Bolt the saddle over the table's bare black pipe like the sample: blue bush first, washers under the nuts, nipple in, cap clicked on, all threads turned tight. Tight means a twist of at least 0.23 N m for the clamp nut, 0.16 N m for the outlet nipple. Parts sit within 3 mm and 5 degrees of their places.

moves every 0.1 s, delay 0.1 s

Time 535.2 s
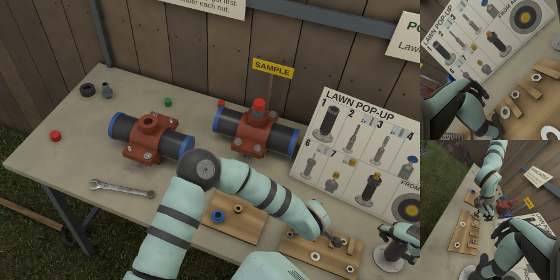C550 R604702346500600500439500579022t514515591i514563591m505536562e649675263 L568737379500600500461500408021t514485591i514437591m505463562e493657367

hold
hold
L499498500
hold
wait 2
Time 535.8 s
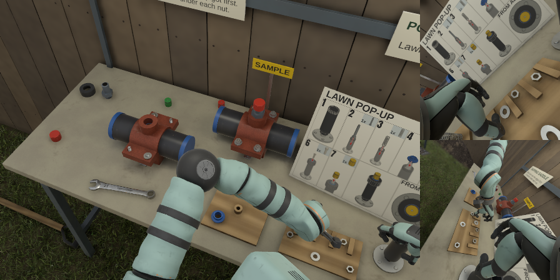C550 R604702346500600500439500579022t514515591i514563591m505536562e649675263 L568737379500600500461500408021t514485591i514437591m505463562e493657367

L499506499
L499514500
L499516500
L499514500
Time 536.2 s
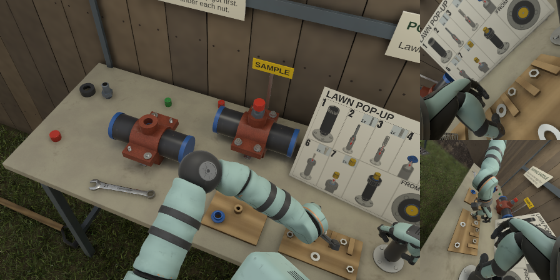C550 R604702345500600500439500579022t514515591i514563591m505536562e649675263 L569741379500600500461500408021t514485591i514437591m505463562e494659368

L499512499
L499510499
L499508499
L498506499
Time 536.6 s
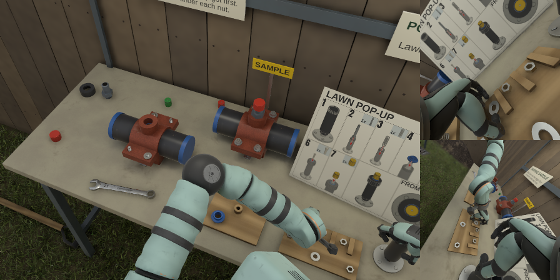C550 R604702346500600500439500579022t514515591i514563591m505536562e649675263 L569747379500600500461500408021t514485591i514437591m505463562e496664368

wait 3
Li500500501
hold
hold
Lt500495500i500504501
hold
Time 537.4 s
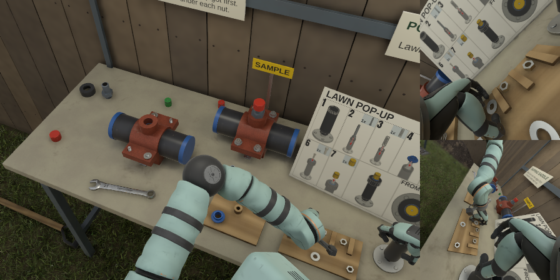C550 R604702345500600500439500579022t514515591i514563591m505536562e649675263 L569748379500600500461500408021t514484590i514437591m505463562e496664369

Li500505500
L499501499i501505500
Lt500498500
Lt501498500i501504501
